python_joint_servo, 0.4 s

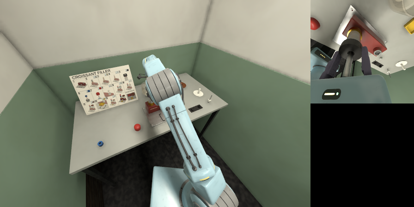R joints -42 43 -31 70 -3 85 84, 607 266 184, 0 0 -100, 99 -13 0, 53. Torso joints 436. Base. Head 5 45. Camera 21 191 646, 70 6 -71, 8 -100 0
arm.servo_j([-0.738, 0.753, -0.544, 1.230, -0.047, 1.490, 1.464])
arm.gripper.move(0.053)
torso.move(0.436)
base.move(0.000, 0.000, 0.000)
head.move(0.084, 0.789)

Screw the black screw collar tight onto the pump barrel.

arm.servo_j([-0.862, 0.770, -0.798, 1.322, 0.109, 1.515, 2.187])
arm.gripper.move(0.043)
head.move(0.083, 0.789)
